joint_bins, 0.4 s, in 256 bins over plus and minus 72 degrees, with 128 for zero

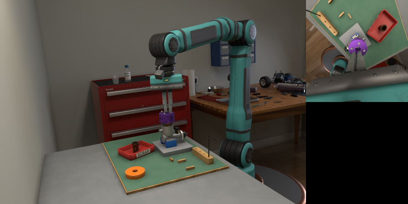R joints -27 -11 109 0 82 138, 495 219 157, 0 0 -100, 93 -36 0, 5. Camera 803 1072 372, -28 -94 -20, -95 30 -8

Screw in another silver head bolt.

128 128 128 129 128 130 47
